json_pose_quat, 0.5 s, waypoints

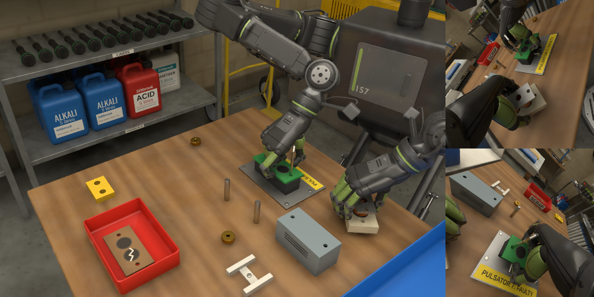R 405 -69 840, -2 3 -100, 96 -27 -3, 32, tips 15 14 108, 16 78 108, 6 45 63, -10 42 56, -21 41 51. L 384 100 832, 0 1 -100, -59 81 1, 50, tips 15 -13 124, 21 -78 125, 4 -78 126, -12 -78 122, -28 -74 109. Base. Camera 1013 278 1416, -61 -52 -60, -65 76 0
{"right": {"position": [0.405, -0.069, 0.840], "rotation": [0.018, -0.797, -0.603, 0.001], "gripper": 0.032, "thumb": [0.015, 0.014, 0.108], "index": [0.016, 0.078, 0.108], "middle": [0.006, 0.045, 0.063], "ring": [-0.010, 0.042, 0.056], "little": [-0.021, 0.041, 0.051]}, "left": {"position": [0.384, 0.100, 0.832], "rotation": [0.000, 0.310, -0.951, -0.003], "gripper": 0.050, "thumb": [0.015, -0.013, 0.124], "index": [0.021, -0.078, 0.125], "middle": [0.004, -0.078, 0.126], "ring": [-0.012, -0.078, 0.122], "little": [-0.028, -0.074, 0.109]}, "base": [0.000, 0.000, 0.000]}

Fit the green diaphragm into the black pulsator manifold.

{"right": {"position": [0.405, -0.069, 0.839], "rotation": [0.017, -0.798, -0.603, 0.002], "gripper": 0.037, "thumb": [0.014, 0.009, 0.114], "index": [0.015, 0.083, 0.114], "middle": [0.006, 0.045, 0.064]}, "left": {"position": [0.384, 0.100, 0.833], "gripper": 0.035, "thumb": [0.016, -0.043, 0.118], "index": [0.020, -0.062, 0.122], "middle": [0.004, -0.069, 0.123], "ring": [-0.012, -0.074, 0.121]}}
